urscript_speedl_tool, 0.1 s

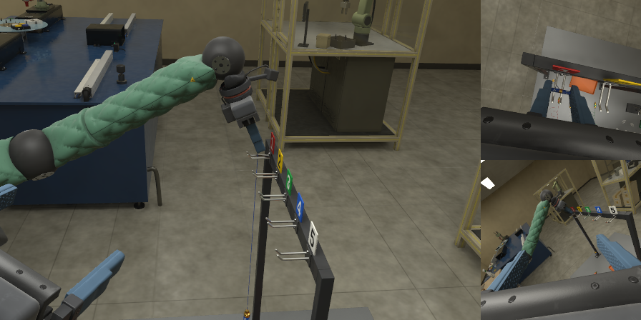R -156 251 343, 28 16 95, 88 35 -32, 110. L 60 424 942, 40 92 4, 11 -1 -99, 29. Camera 1838, 2 45 89, 100 -5 0

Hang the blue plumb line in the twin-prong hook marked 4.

speedl(in_tool([0.000, 0.000, 0.000, 0.00, 0.00, 0.00]), a=5) # right
rq_move(0) # right
speedl(in_tool([0.000, 0.000, 0.000, 0.00, 0.00, 0.00]), a=5) # left
rq_move(255) # left
